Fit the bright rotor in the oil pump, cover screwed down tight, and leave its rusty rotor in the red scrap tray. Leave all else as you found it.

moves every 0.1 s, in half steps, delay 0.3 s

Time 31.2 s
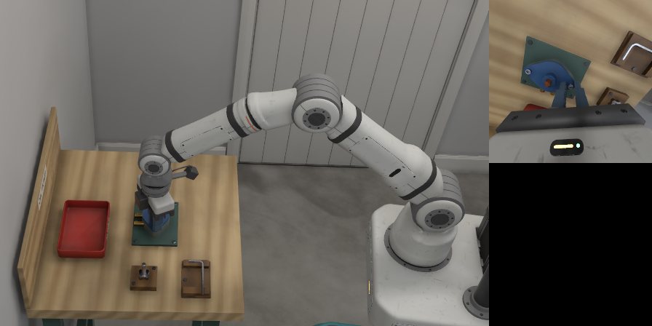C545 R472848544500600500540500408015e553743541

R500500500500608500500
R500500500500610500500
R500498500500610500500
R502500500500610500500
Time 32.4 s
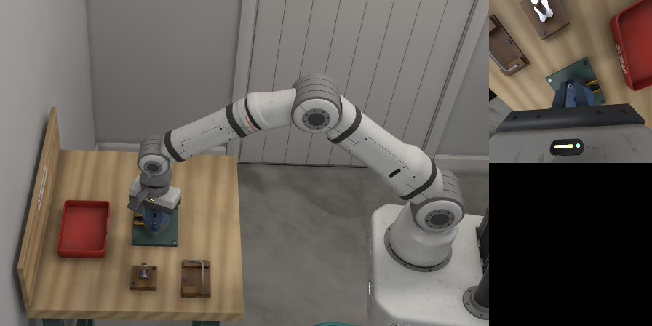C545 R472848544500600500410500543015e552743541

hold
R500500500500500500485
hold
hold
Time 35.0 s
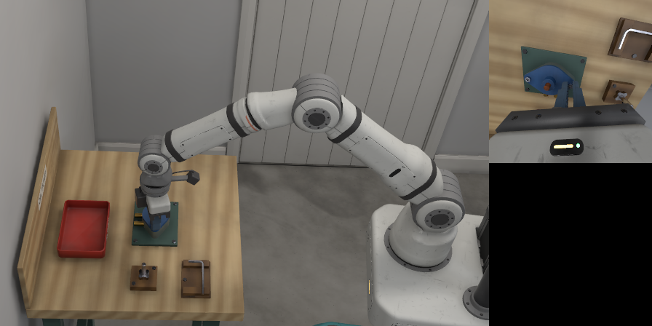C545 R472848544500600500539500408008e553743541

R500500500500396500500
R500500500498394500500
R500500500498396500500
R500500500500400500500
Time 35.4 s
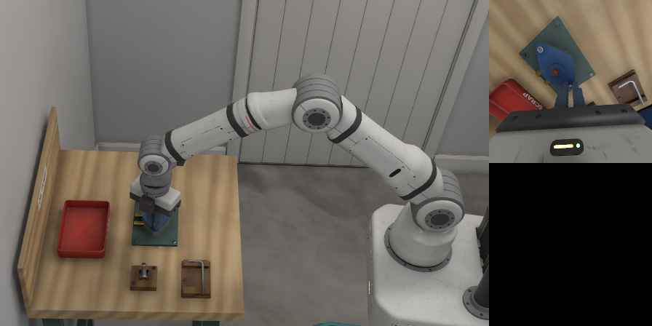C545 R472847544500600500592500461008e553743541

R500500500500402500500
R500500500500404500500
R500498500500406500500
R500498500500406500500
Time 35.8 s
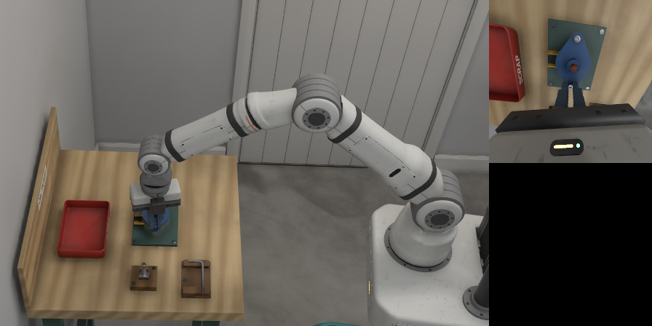C545 R472847544500600500590500544008e553743541

R500498500500412500500
R500496500500444500500
R502494500
hold
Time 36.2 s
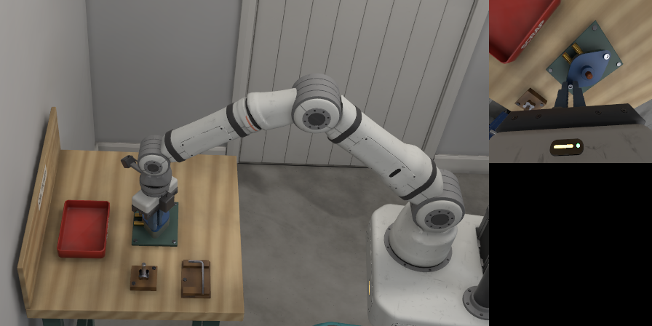C545 R472847544500600500548500587008e553743541

R500498500500500500500
hold
hold
hold
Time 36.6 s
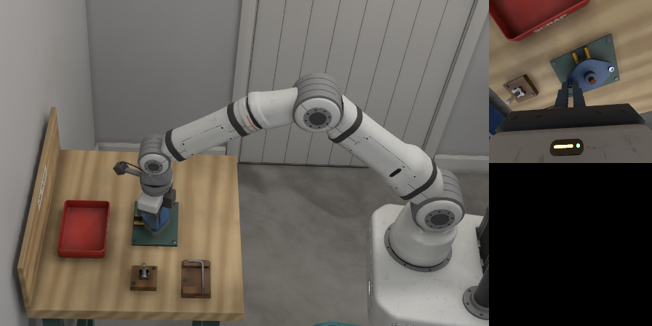C545 R472847544500600500525500597008e553742541

R502488500500502500500
R502476500500510500500
R510472501500538500500
R520478503500566500500
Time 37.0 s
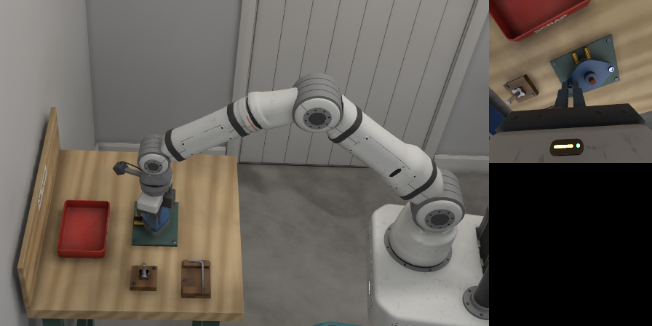C545 R472846544500600500525500597008e553743541

R524488503500582500500
R526496503500588500500
R524500501500588500500
R524500501500588500500
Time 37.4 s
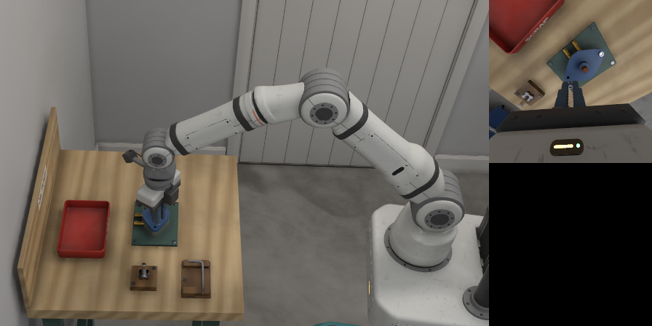C545 R475842544500600500556500583008e556739541

R522502501500588500500
R522506503500588500500
R516516503500588500500
R510524501500584500500
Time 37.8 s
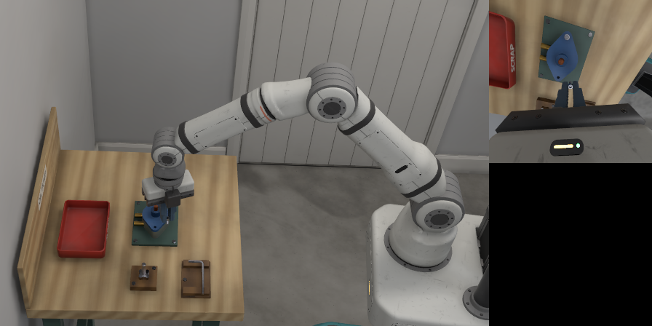C545 R480841545500600500595500532008e559736541

R504536500500560498500
R502542500500532498500
R500536500500512500500
R500522500500504502500
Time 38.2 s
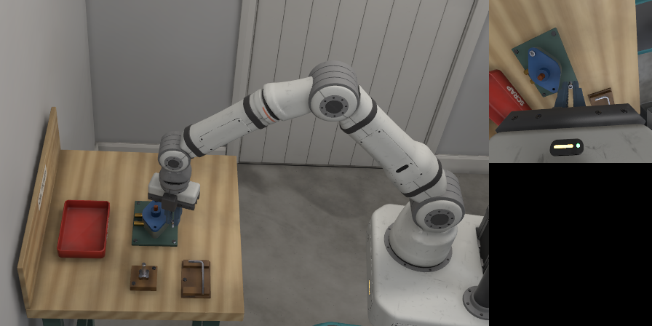C545 R483846545500600500596500471008e560735541

hold
R500502500500500500510
R500500500500500500507
hold
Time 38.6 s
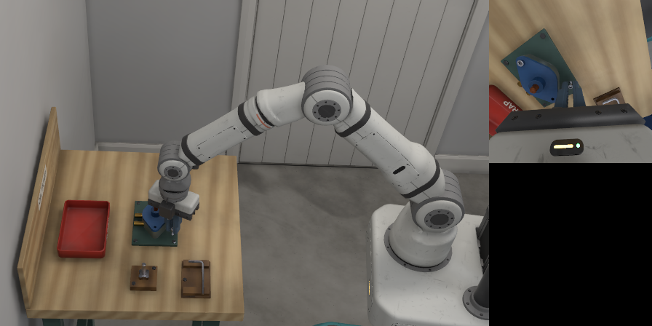C545 R483852545500600500593500462008e557738542

hold
hold
hold
hold
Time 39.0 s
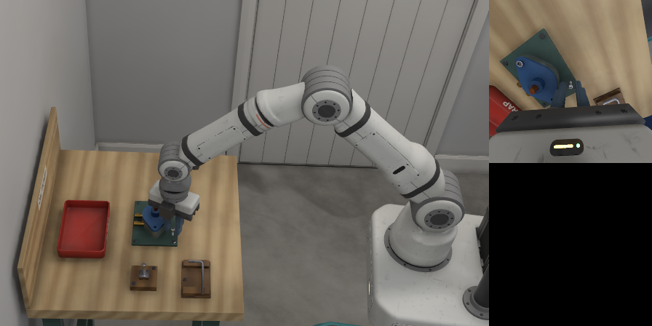C545 R483852545500600500593500462015e557738542

hold
R500484500
R500468500500504500500
R500456500500520500500
R500454500500540500500
R498460504500564500500
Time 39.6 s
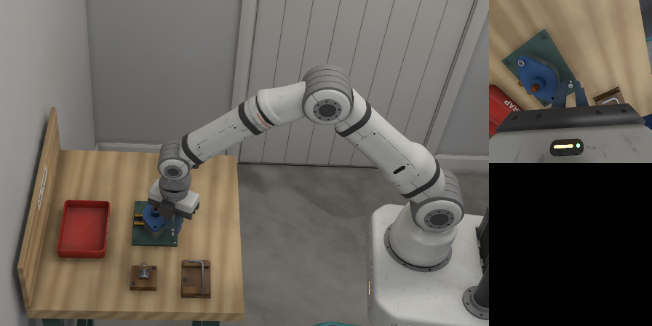C545 R483850545500600500592500462015e557737542

R496470508502582500500
R493482512502590500500
R491490516500592500500
R489496517500592500500
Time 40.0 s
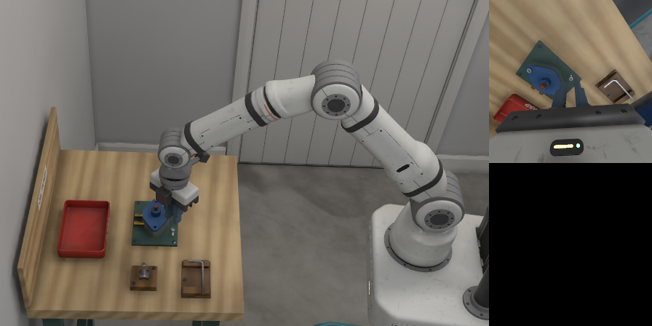C545 R483841546500600500573500432015e561734542

R489498517500592500500
R491498516500592500500
R491498516500592500500
R491500516500592500500
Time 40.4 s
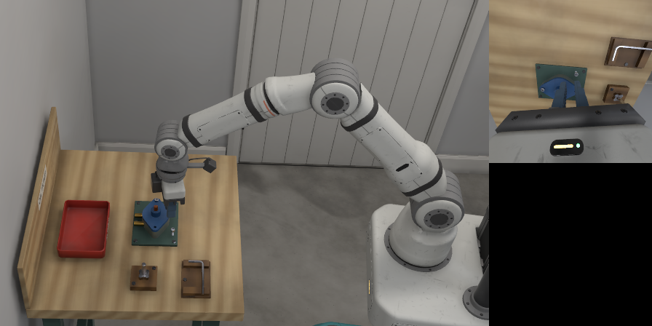C545 R480840549500600500514500401015e561734543

R489500515500592500500
R491500516500594500500
R491500516500594500500
R491500516502592500500
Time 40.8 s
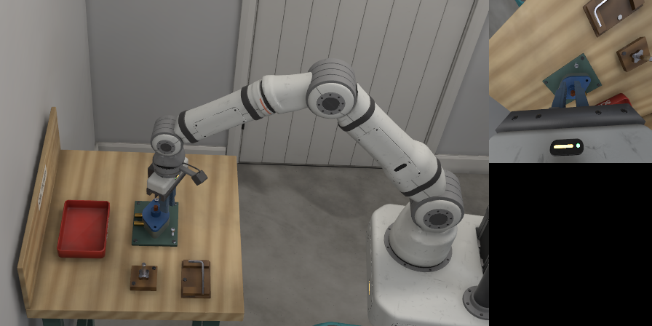C545 R478839552500600500449500414015e559736544

R491500516502592500500
R491498516500592502500
R491500516500592502500
R491500516500592500500
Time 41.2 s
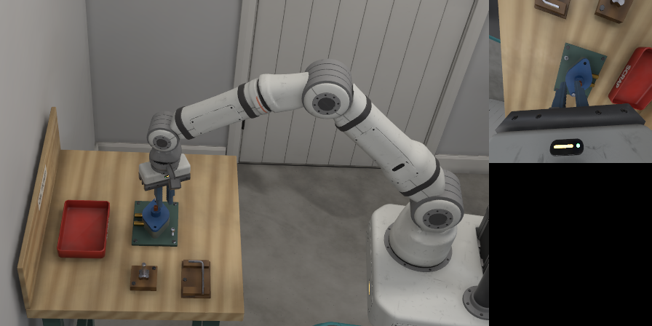C545 R477839555501600500406501466015e558737546

R491500516500592500500
R489500517500592500500
R491500518502592500500
R489504517502592500500
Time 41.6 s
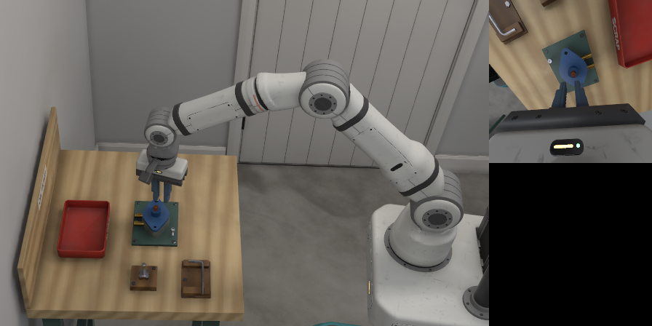C545 R474839559500600500409500540015e556739548

R489506517500592500500
R491516518500592500500
R493524514502586500500
R498530506502554500500
